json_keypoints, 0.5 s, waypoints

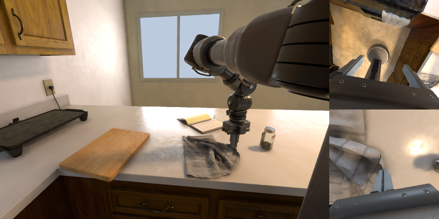R -10 -722 38, 0 0 -100, -94 -35 0, 3. L 455 -45 405, 0 0 -100, 0 -100 0, 110. Camera 249 -50 432, 9 -95 -31, -100 -8 -2
{"right": {"points": [-10.0, -721.9, 157.5, 0.5, -717.8, 37.5, -21.1, -725.8, 37.5]}, "left": {"points": [454.6, -45.4, 525.1, 454.6, -110.3, 405.0, 454.6, 19.7, 405.1]}}

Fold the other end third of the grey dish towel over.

{"right": {"points": [16.5, -686.7, 186.5, 28.1, -681.1, 66.5, 4.6, -691.7, 66.5]}, "left": {"points": [455.1, -45.3, 524.8, 455.0, -110.3, 404.8, 455.0, 19.7, 404.9]}}
